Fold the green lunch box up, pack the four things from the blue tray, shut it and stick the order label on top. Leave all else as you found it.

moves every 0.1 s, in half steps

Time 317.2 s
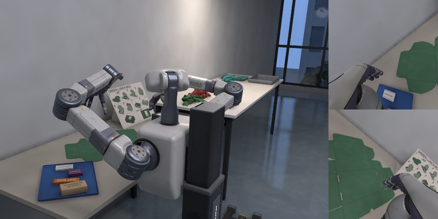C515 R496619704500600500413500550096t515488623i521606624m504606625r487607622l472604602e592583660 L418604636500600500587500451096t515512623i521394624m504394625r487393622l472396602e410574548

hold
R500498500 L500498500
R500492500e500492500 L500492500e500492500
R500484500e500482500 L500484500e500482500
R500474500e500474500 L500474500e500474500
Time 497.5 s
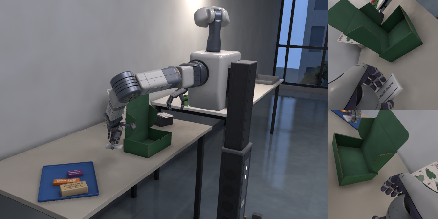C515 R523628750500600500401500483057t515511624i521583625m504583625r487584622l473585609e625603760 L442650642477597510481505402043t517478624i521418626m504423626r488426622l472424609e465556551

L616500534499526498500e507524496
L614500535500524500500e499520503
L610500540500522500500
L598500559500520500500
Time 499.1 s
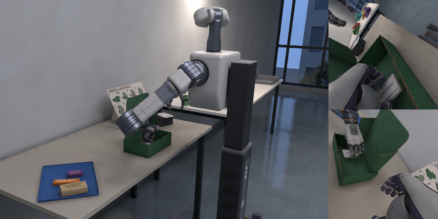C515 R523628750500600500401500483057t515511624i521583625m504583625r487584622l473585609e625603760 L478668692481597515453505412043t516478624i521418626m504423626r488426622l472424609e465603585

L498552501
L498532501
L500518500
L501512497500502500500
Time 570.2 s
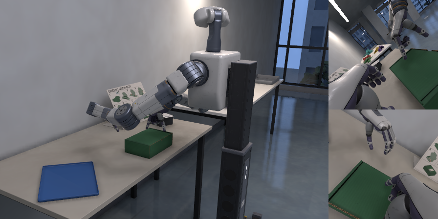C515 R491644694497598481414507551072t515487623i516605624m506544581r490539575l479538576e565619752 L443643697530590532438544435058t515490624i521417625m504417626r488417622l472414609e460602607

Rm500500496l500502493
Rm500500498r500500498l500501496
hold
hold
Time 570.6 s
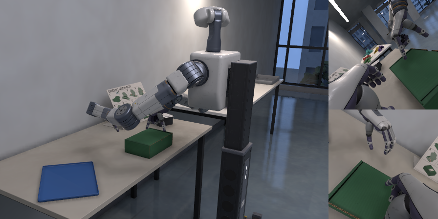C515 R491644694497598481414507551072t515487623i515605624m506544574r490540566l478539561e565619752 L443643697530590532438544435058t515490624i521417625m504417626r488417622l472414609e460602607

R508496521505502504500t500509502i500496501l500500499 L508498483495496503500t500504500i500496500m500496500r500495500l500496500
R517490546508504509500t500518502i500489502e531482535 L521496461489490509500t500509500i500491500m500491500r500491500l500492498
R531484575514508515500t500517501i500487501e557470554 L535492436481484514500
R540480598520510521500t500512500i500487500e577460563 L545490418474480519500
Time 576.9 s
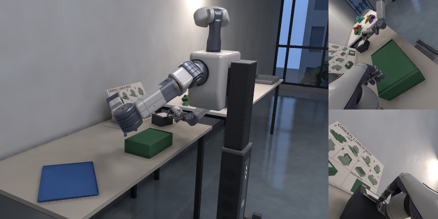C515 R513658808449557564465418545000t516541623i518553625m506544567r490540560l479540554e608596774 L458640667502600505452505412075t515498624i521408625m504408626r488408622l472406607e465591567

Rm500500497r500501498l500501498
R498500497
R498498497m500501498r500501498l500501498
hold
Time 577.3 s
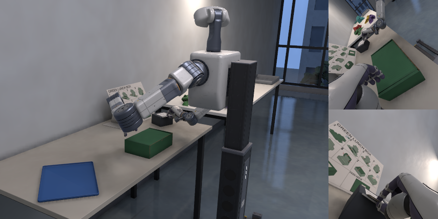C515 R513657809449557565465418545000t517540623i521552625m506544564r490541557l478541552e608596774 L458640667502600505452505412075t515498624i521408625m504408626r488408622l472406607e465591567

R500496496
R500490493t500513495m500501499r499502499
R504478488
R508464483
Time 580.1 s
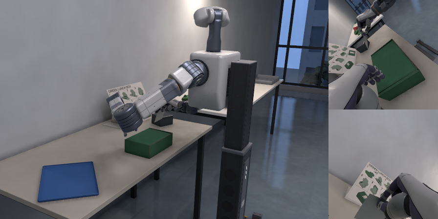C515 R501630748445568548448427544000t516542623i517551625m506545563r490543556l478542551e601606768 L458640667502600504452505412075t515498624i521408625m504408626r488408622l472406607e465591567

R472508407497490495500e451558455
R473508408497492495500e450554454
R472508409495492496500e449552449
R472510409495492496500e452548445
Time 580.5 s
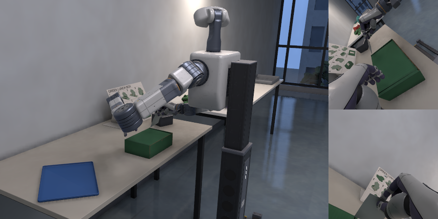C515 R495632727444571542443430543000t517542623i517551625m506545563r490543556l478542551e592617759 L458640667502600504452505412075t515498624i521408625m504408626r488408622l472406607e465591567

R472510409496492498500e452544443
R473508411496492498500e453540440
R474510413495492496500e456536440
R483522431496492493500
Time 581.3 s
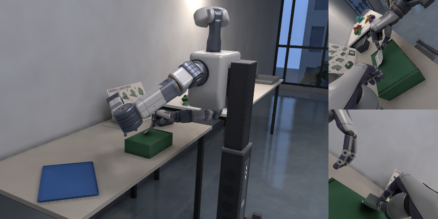C515 R489642701447578534434437542000t517542623i517551625m506545563r490543556l478542551e581628741 L458640667502600505452505412075t515498624i521408625m504408626r488408622l472406607e465591567

R513538494496500493500e510500501
R513534494496500493500e506500501
R512530493497500495500
R510524494497500495500
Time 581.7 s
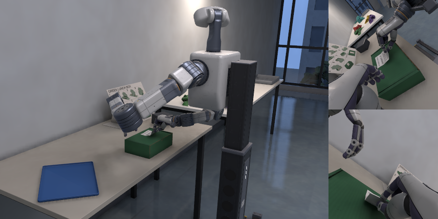C515 R492650700451581531432442544000t517541623i517551625m506545563r490543556l478542551e583629741 L458641667502600505452505412075t515498624i521408625m504408626r488408622l472406607e465591567

R507516496
R503508498
hold
hold
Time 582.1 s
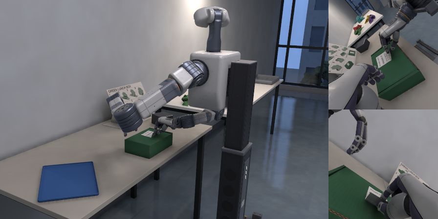C515 R493652699452582531431443545000t517541623i517551625m506545563r490543556l478542551e584629740 L458640667502600505452505412075t515498624i521408625m504408626r488408622l472406607e465591567

R500500500
Rt505514495
L506504510
L515508528499500503500
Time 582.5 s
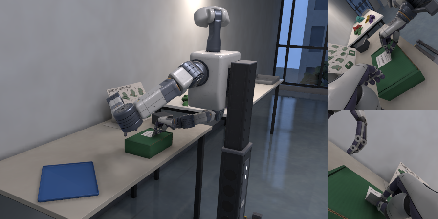C515 R493652699452582531431443545000t517541623i517551625m506545563r490543556l478542551e584629740 L458640667502600505452505412075t515498624i521408625m504408626r488408622l472406607e465591567

L531516556497500507500
L544524581495500510500
L554528598495500510500
L556530602496500512500
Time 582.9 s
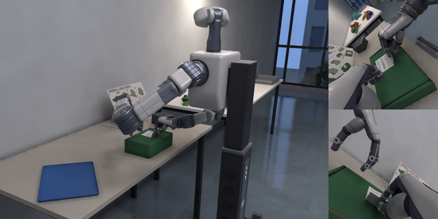C515 R493652699452582531431443545000t517541623i517551625m506545563r490543556l478542551e584629740 L465645681496600501452500412075t515498624i521408625m504408626r488408622l472406607e463598580

L554532594496500512500
L547534584496500512500
L535536560
L520538532498500504500
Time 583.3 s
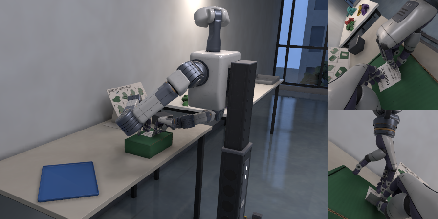C515 R493652700452582531431443545000t517541623i517551625m506545563r490543556l478542551e584629740 L475652698490599498452493412075t515498624i521408625m504408626r488408622l472406607e464606598

L506534510
L500524500
L498522497
Li499498500
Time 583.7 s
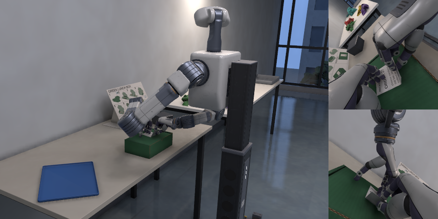C515 R493652699452582531431443544000t517541623i517551625m506545563r490543556l478542551e584629740 L476655700489599500452495412074t515498624i521410625m504409625r488408622l472406607e465608599

Rt504514494
hold
Li499497501
Li499496501m500498500
hold
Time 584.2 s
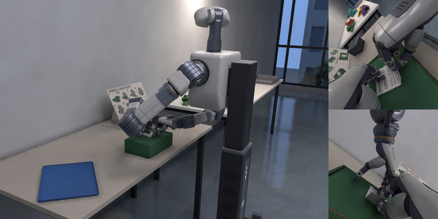C515 R493652699452582531431443544000t517541623i517551625m506545563r490543556l478542551e584629740 L476655700490600501452496413074t515499624i521411626m504409625r488408622l472406607e465608598

Rt503511496i502490496 Li500495500
Rt501504499i501497499 Li500494499m500501500
Rt500499500i500501500 Lm500501500
Rt500497500i499503500 Li500493499
Rt500495500i499505500
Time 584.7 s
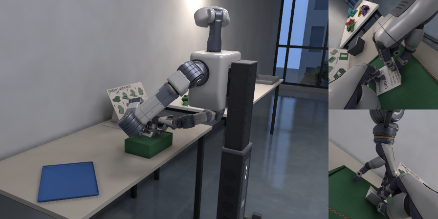C515 R493652699452582531431443544000t516539624i517553625m506545563r490543556l478542551e584629740 L476655699490600501452496413075t515499624i521410625m504408625r488408622l472406607e465608598

Rt500482500i498518500m500498504r500498504l500500503
Rt500478500i499518500m500499504r500499504l500499503 Li499493499
Rt499479499i499513500m500500505r500498507l501498506
Rt499485499m500500503l501499503
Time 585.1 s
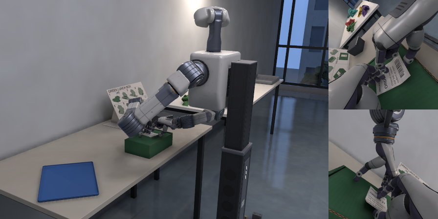C515 R492652700452582531431442544022t517520624i515571625m506544567r490541561l478540555e584629740 L476655699490600501452496413075t515499624i521410625m504408625r488408622l472406607e465608598

Rt498489499m500500506r500500504l500500503
Ri500501500m500500505r500500502l500500502 Li500494500
Rt497493500m500500502r500500502
Rm500500502r500500502
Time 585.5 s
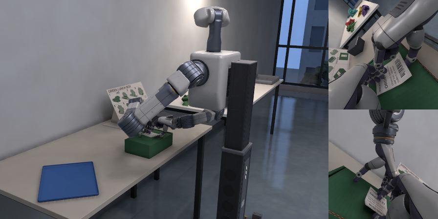C515 R493652699451582531431442544029t515514623i515573625m506544572r490540565l478540558e584629740 L476655699490600501452496413076t515499624i521407625m504408625r488408622l472406607e465608598

Rt498497501l501500501 Lm499500500
Rt499499501
R499504503t499500501m500500501l500499501 Li500496500
R504504502t499501501
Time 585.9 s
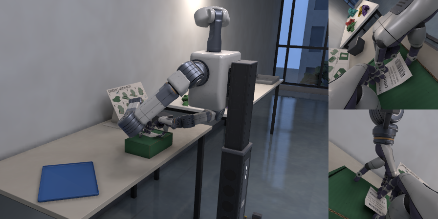C515 R493651699452582531431443544029t514514624i515573625m506544574r490540566l479539559e584629740 L476655699490600501452496412076t515499624i521407625m504408625r488408622l472406607e465608598

R514502496t499502501 Li500497500
R526500489 Li501497500
R533498482t500502500
R540496485t501504500
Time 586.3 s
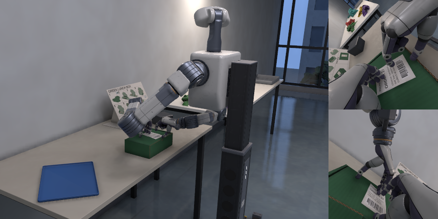C515 R499651696452582531431443544026t514517625i515573625m506544574r490540566l478539560e587630739 L476655700490600501452496412076t515499624i521407626m503408625r488408622l472406607e465608598

R545492507499496498500t501504500e531488523
R549486538498492497500t501503500e542468559
R553478573498488497500e556442593 L501520497i500498499
R554474594498486497500e569418610 L500520493
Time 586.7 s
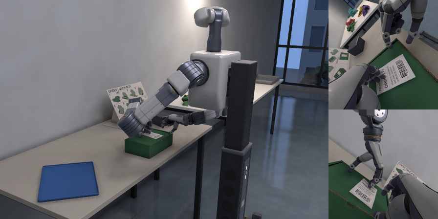C515 R509648704451583527428444541023t515520625i515573625m506544574r490540566l478539560e595624748 L476655699490600501452496412076t515499624i521407625m503408625r488408622l472406607e465608598

R552474606498484497500e575396616 L503518482
R548474607497486495500e572380608 L505518471i501499500m501500500
R543476610497488495500e568364594 L515516460i502501501
R537476612499490494500e565356577 L524516455i502504501m502503501
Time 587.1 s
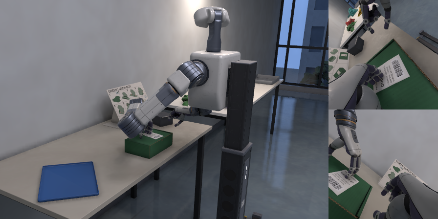C515 R519643726452585521422447535023t515521625i515573625m506544574r490540566l478539560e609601770 L477655695490599501453496412080t515499624i520401624m503407625r488408622l472406607e466608594

R535478613500492496500e561350561 L533516458i503506501
R535478608500492496500 L540516463i503508501
R527484585498494497500 L543514466i502508501m502502501
R518490559498496497500 L545514467
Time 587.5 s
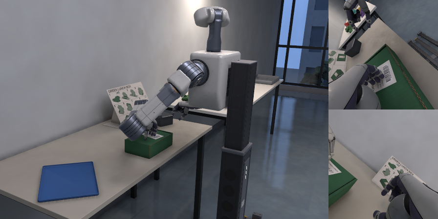C515 R525639745453587517419450531023t515521625i515573625m506544574r490540566l478539560e620573779 L484655689489599501453495412076t515499624i521406625m504410625r488408622l472406607e468608589

R507494531 L544512468i502506502
L541506472i502506502m500499501e506502487
L528494487
L507482512m499499500
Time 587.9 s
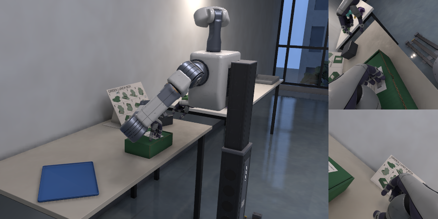C515 R525638747454587517419450531023t515521625i515573625m506544574r490540566l478539560e622568780 L491654686489599499452494412073t515499624i522412627m505409626r488408622l472406607e470609586

L474480549i501500499
L446488572i499496499
L439502576
L445512563
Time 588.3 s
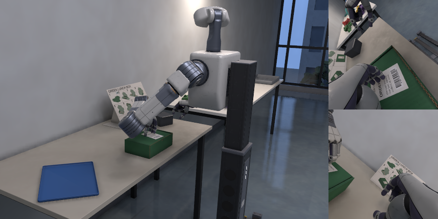C515 R525638747454587517419451531023t515521625i515573625m506544574r490540566l478539560e622568780 L483652697489599498452493413075t515499624i522410626m504408626r488408622l472406607e467609598

L467522537
L490526511e500502507
L517520489
L531520478i499497500
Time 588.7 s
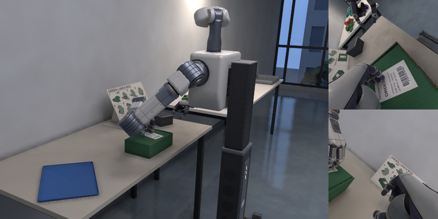C515 R525638747454587517419450531023t515521625i515573625m506544574r490540566l478539560e622568780 L480655702489599500452495412075t515499624i519409625m504409625r488408622l472406607e466609602

L544520472i501498500m500499500
L548518468
L550516467
L547514466
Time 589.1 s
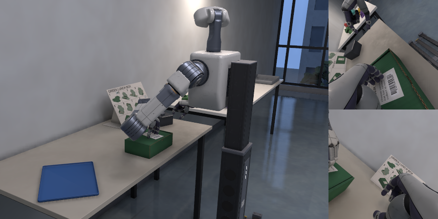C515 R525638747454587517419450531023t515521625i515573625m506544574r490540566l478539560e622568780 L489655697489599500453495412077t515499624i519406625m503408625r488408622l472406607e469611597

L545512467
L541506467i504503500
L530488469
L515468467496500500500i503504501e490486476
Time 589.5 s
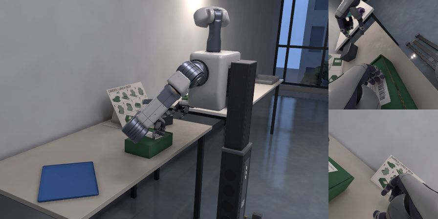C515 R525638747454587517419450531023t515521625i515573625m506544574r490540566l478539560e622568780 L495654691489599499452494412076t515499624i523408625m504408625r488408622l472406607e471612593

L489452453500494500500i500501501e483468454
L466450434502490496500i499500500
L448454417503486493500i498499500
L442458411503484493500
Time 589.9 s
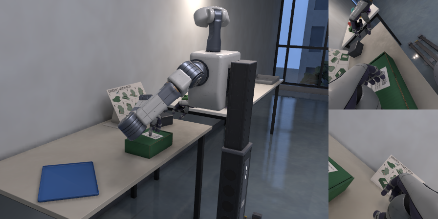C515 R525638747454587517419450531023t515521625i515573625m506544574r490540566l478539560e622568780 L488644678492600500459496409076t515499624i521408626m504408625r488408622l472406607e468605580

L438460409503484493500
L438462409505484492500e508412389
L437462407505482492500e516400393
L438460409503482493500
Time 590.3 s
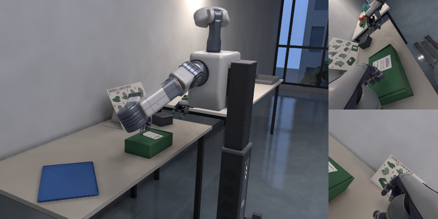C515 R525638747454587517419450531023t515521625i515573625m506544574r490540566l478539560e622568780 L476636660496600502470501405076t515499624i521408626m504408625r488408622l472406607e470588557

L438460409503484493500
L440462412505484492500
L450470427504486495500
L464478447502490496500
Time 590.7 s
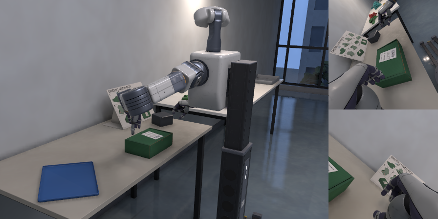C515 R525638747453587517419450531023t515521625i515573625m506544574r490540566l478539560e622568780 L467629645500600505479505402076t515499624i521408626m504408625r488408622l472406607e477567542

L480488472501494497500
hold
hold
hold
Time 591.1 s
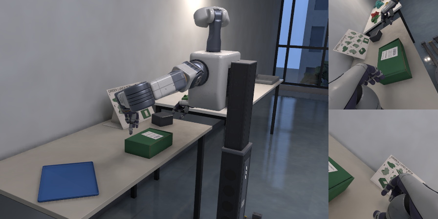C515 R525638747454587517419450531023t515521625i515573625m506544574r490540566l478539560e622568780 L464628642501600505482505402076t515499624i521408626m504408625r488408622l472406607e479562540

hold
hold
L500500500
hold
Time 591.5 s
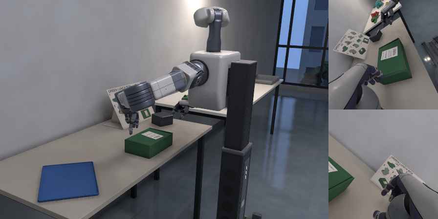C515 R525638747454587517419450531023t515521625i515573625m506544574r490540566l478539560e622568780 L464628642501600505482505402076t515499624i521408626m504408625r488408622l472406607e479562540

hold
hold
hold
hold
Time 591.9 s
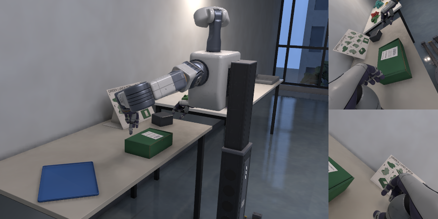C515 R525638747454587517419450531023t515521625i515573625m506544574r490540566l478539560e622568780 L464628642501600505482505402076t515499624i521408626m504408625r488408622l472406607e479562540

done
